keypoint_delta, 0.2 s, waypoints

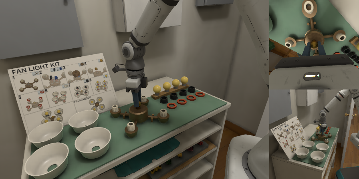R -12 335 575, 0 100 0, 32 0 95, 24. Base. Camera 429, -3 43 90, 100 7 0

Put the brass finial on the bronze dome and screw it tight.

R500500500504499525496499476 B499500499
